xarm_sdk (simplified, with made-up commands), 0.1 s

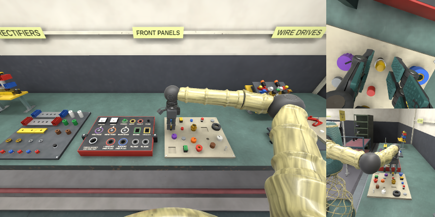R 678 -185 858, 0 0 -100, 98 -21 0, 36. Base. Head -12 38. Camera 123 -19 1438, 77 -16 -61, -21 -98 0
arm.set_servo_cartesian([677.6, -185.3, 858.1, -179.9, 0.1, 77.8])
arm.set_gripper_position(270)
base.move(0.0, 0.0, 0.0)
head.move(-12.0, 38.3)

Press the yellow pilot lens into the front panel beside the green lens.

arm.set_servo_cartesian([677.5, -185.9, 851.7, -179.9, 0.0, 77.8])
base.move(0.0, -0.1, 0.0)
head.move(-11.9, 38.3)
